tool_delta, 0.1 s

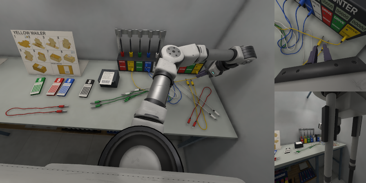R 398 475 478, -36 87 34, 68 -1 74, 19. Base. Head 4 54. Camera 583, 0 81 59, 100 0 0

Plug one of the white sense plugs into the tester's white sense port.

R495461498525500460500 B500500500 E499499
